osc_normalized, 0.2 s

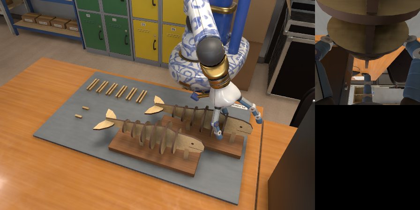R 471 332 131, -8 41 -91, -95 24 20, 126, tips 0 -68 147, 58 35 146, -66 38 147. Base. Camera 1045 424 686, -62 -41 -67, -55 84 -1

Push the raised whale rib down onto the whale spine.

[0.000, 0.000, 0.000, 0.000, 0.000, 0.000, -0.73, 0.000, 0.000, 0.000, 0.000, 0.000, 0.000, 0.023, -0.016, 0.002, 0.000, 0.000, 0.000]
